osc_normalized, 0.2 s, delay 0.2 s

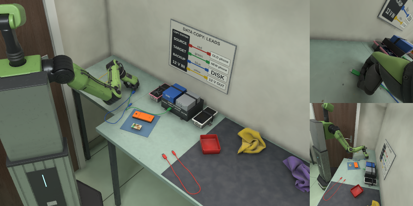R 441 -552 -4, 13 -4 -99, -30 -96 0, 0, tips 18 37 106, 19 52 108, 7 44 72, -10 40 64. Base. Camera -1226 -241 1305, 74 -20 -65, -26 -97 1

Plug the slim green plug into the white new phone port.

[-0.128, 0.034, 0.202, -0.067, 0.093, 0.008, 1.00, 0.005, 0.011, -0.008, 0.008, -0.012, -0.006, 0.000, 0.000, -0.008, 0.000, 0.000, -0.006, 0.000, 0.000, 0.000]
